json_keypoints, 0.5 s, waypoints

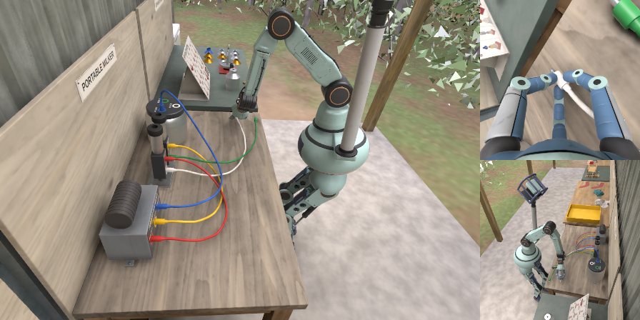R 432 -109 860, 30 -63 -72, -32 64 -70, 14, tips 0 -13 145, 15 6 146, -14 6 145. Base. Camera 215 1187 1607, 10 -77 -63, -98 -20 8
{"arm": {"points": [397.0, -33.4, 946.1, 437.8, -120.3, 872.0, 427.1, -98.5, 848.4], "thumb": [0.0, -13.4, 144.8], "index": [14.6, 5.8, 145.6], "middle": [-14.5, 5.8, 145.4]}, "base": [0.0, 0.0, 0.000]}

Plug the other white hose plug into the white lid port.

{"arm": {"points": [399.2, -31.2, 966.8, 437.8, -114.1, 888.4, 431.8, -101.2, 874.3], "thumb": [0.0, -4.8, 140.7], "index": [-3.6, -1.2, 135.7], "middle": [3.7, -1.3, 135.6]}}
